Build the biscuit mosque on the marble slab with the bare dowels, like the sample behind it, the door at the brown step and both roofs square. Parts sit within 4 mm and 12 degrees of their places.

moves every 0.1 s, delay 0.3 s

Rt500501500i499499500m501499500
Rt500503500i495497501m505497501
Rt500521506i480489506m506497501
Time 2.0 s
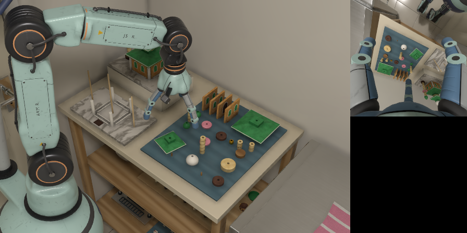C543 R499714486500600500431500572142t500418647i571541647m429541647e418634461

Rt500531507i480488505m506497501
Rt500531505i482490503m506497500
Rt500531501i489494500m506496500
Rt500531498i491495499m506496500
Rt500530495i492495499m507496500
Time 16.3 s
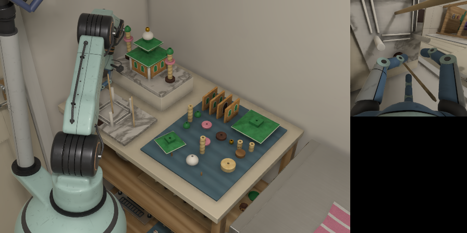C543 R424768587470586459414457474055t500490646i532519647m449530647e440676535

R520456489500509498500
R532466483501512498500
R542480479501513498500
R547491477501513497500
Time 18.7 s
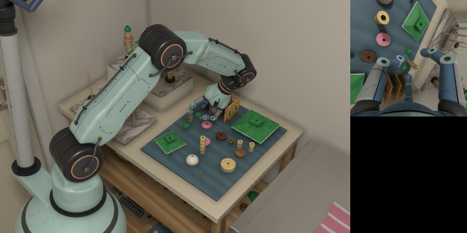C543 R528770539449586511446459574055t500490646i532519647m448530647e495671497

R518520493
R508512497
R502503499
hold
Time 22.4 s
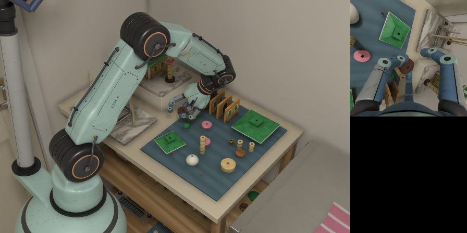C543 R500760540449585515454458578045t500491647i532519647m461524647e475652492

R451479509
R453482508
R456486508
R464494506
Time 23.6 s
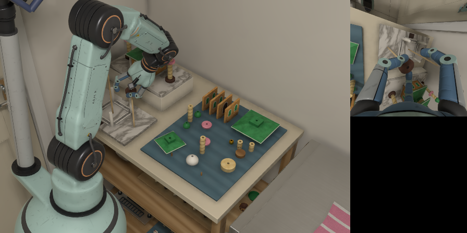C543 R459746548448584515454458578045t500491647i532519647m461524647e452640483

R501511499
R500513500
R500523500
R500534500
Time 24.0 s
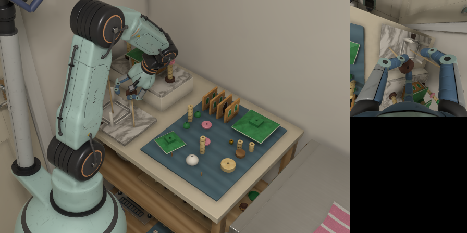C543 R459750547450585514453459578045t500491647i532519647m461524647e453641485

R500539500
R500540500
R500540499
R500540499
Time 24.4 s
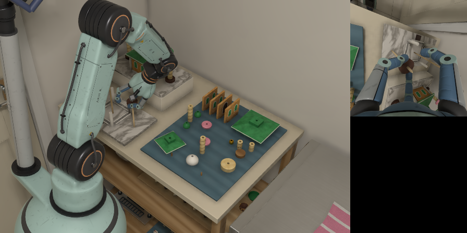C543 R459763547449585514453459578045t500491647i532519647m461524647e459645492

R500540500
R500537500
R500524500
R500510500
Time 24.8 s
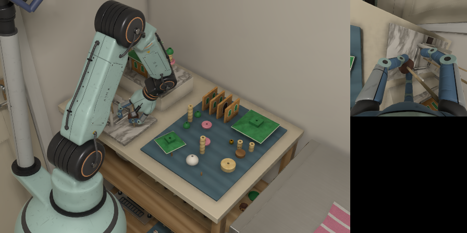C543 R459781547449585514453459578045t500491647i532519647m461524647e466653502

hold
R500500500
hold
hold
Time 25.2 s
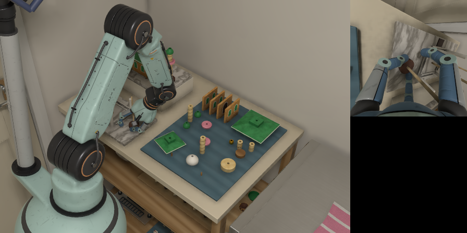C543 R459787547450585514453459578045t500491647i532519647m461524647e469657506

Rt500498500m490506500
Rm480512499
Rt500497500m480512498
Rm489506499
Rt500501500m502499500
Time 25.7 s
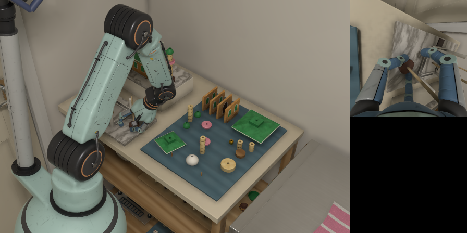C543 R459787547450585514453459578052t500490647i532519647m453528647e469657506

Rm506496501
Rm505496501
hold
hold
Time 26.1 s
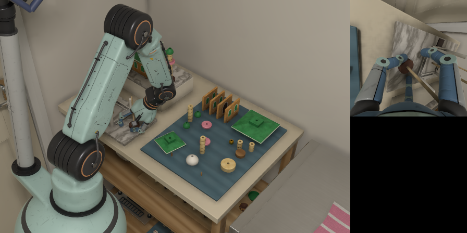C543 R459787547450585514453459578058t500489647i532519647m446533646e469657506

R500499498m501499500
R500496496
R506487496500500499500
R515478498500499498500
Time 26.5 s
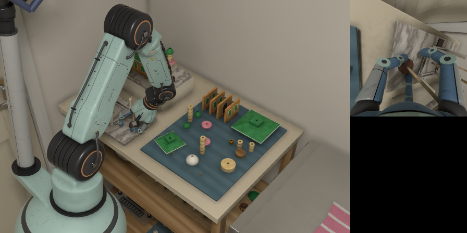C543 R459787547450585514453459578056t500490647i532519647m448531647e469657506

R529476502500499494500
R538480504501498491500
R526488503501498493500
R509496502
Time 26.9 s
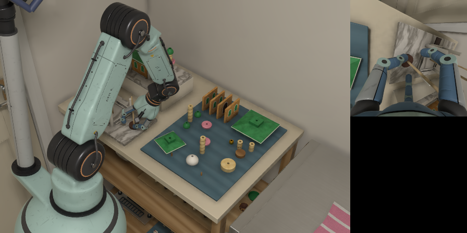C543 R466779546454588514450461578055t500490647i532519647m448530647e467652500

R501500501
hold
R503499501500500499500t500489500i495497500m504497500
R519494506500499494500t500487500i490493500m510494500
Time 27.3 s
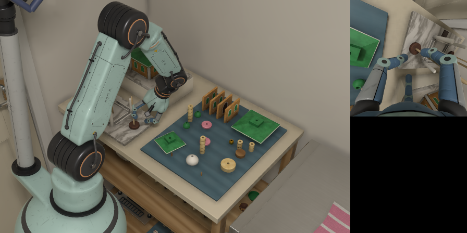C543 R473776547459590514447464577055t500490647i532519647m448530647e466651498

R537489512500498489500i490493500
R545487517500497486500i494496500m510494500
R545488520500497485500i495497500m510494500
R543489523500497484500m510494500
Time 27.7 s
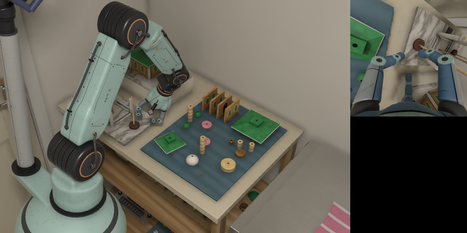C543 R482774549466593513443469576051t500478647i525514647m456526647e466651498

R542489525499496484500i498499500m511494500
R542491527499496484500m511494500
R541492529500497484500m511494500
R539494531499497485500t500501499i498499499m502499499
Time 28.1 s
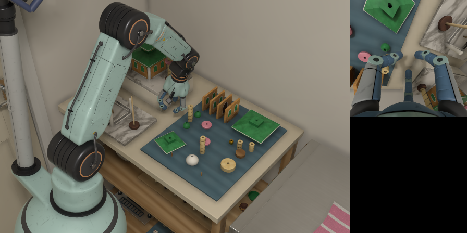C543 R502769559488599511433484573040t500477647i520511647m467519647e468652500

R538496532499497486500t500507497i492495496m506496497
R535499532499497487500t500500501i500501500m505497500
R531502530499497489500t500503499i495497498m507496498
R523507523t500508497i489494495m514492495
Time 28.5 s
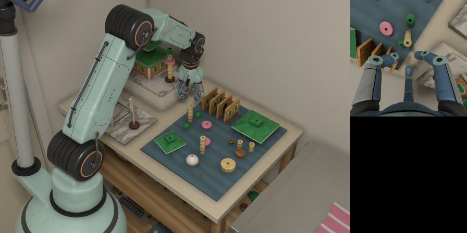C543 R520766571509599509428500570030t500479646i518510646m475514646e471659507

R515511516t500498501i503502502m501500501
R507509508501500499500t500495502i507504503
hold
R500500500i504502501
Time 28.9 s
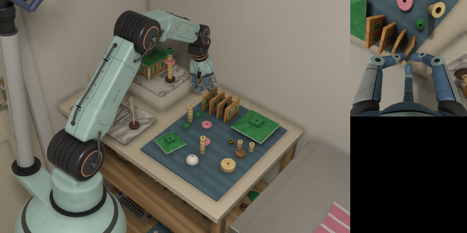C543 R531768581518598508427508568013t500484644i511506643m486508643e475667515

hold
R500502500t500505500i496498500m504497500
R500510500
R500519500t500505500i496497500m505497500
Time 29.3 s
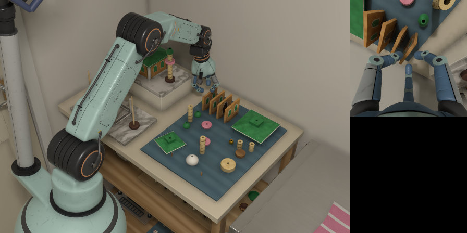C543 R532769582519598508427508568029t500478647i519511647m481511647e475668515

R500520499t500505500i495497500m505497500
R500516499t500505500m505497500
R500508500t500505500i495497500m505497500
Rt500500499i495497500m501499500
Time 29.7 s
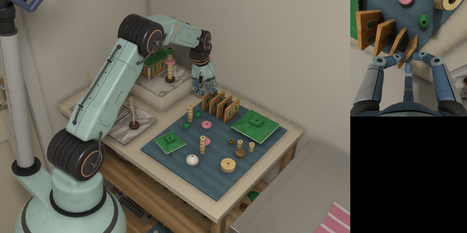C543 R532775582518598508427508568017t500484647i515508647m486508647e476671517

Rt500500499i495497499
R500501500i494496499
Ri498498499m503498499
Rt500506498i496496497m507496497
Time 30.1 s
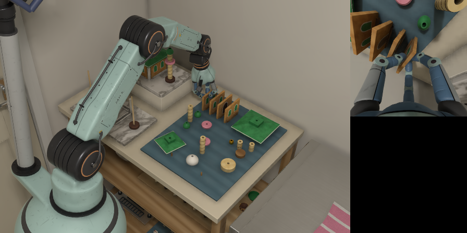C543 R532777582519598508427508568011t500485647i510506647m488507647e477671517

hold
Ri496496497
Rm502497499
Ri497496498
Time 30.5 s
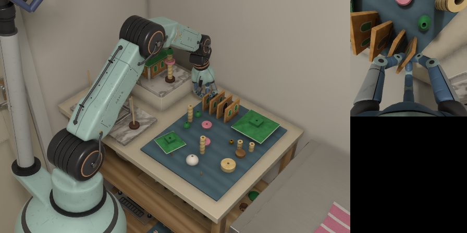C543 R532777582519598508427508568007t500485647i508505646m492506646e477671517

R499497500500501500500m501496499
R498483500500503500500
R495469501500506501500
R482464501500513502500
R468468500500519503500i496497497m504497497
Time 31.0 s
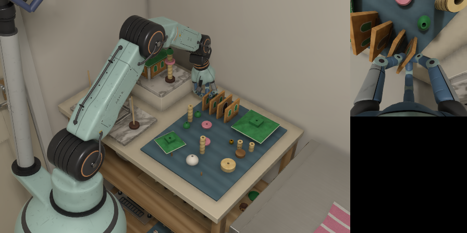C543 R532776582519598508428508569006t500485647i508505646m492506646e476670516

R459474501500521503500
R457481501499522502500
R457485501499523502500
R458488501499523502500
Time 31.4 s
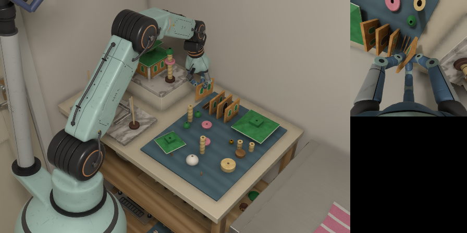C543 R522762582517598505444506583006t500485647i507505646m492506646e468662513

R459489501499522502500
R459490501499522502500
R459490501499523501500
R459490501499523501500
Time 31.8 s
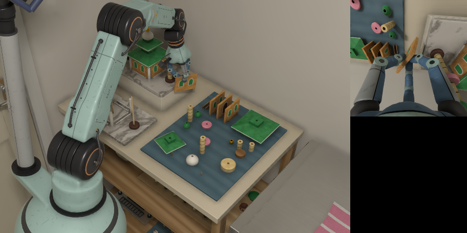C543 R503756583516599498475506597006t500485647i507506645m493506645e460657512

R460491501499523501500
R459491501499523500500
R458492501499522499500
R457493501498522499500
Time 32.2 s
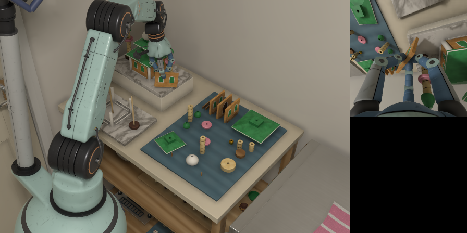C543 R485751583513599492509507599006t500485647i507506645m493506645e453655512

R454495501498523499500
R453498501498522499500
R455504501499521499500
R460512501499518499500
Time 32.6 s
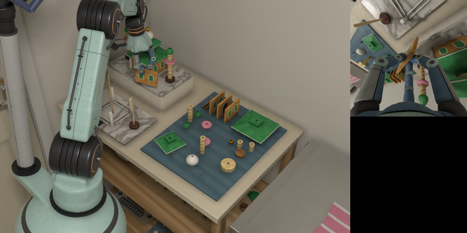C543 R467748583511598486541508591006t500485647i507506645m493506645e446654514

R473518501499512499500
R487520501
R496513500500501501500
hold
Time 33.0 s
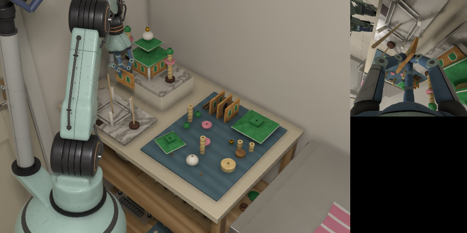C543 R448751584509598481566509575006t500485647i507506645m493506645e441656517

hold
R500500500
R500501500
R501505501497501499500
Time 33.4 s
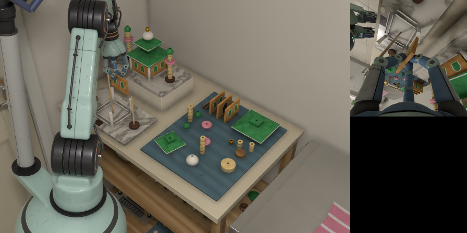C543 R446755584508598481567509573006t500485647i507506645m493506645e440657518

R502510502494501499500
R501516502
R501520500
R501524499
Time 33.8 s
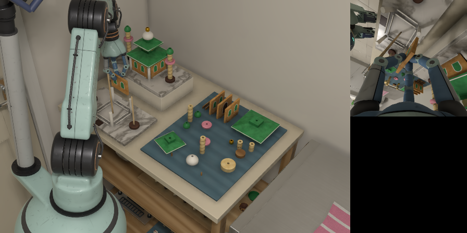C543 R447757584509597478568511572006t500485647i507506645m493506645e440660521

R500528500500500500500
R500526501
R500521500
R500514499
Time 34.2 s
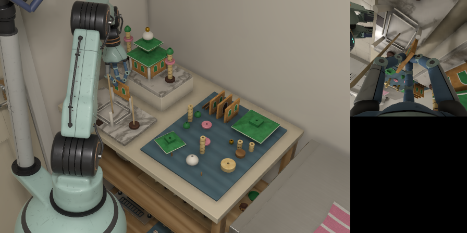C543 R447766584509596475568513572006t500485647i507506645m493506645e441664526

R500509500
R500506500
R500505500
hold
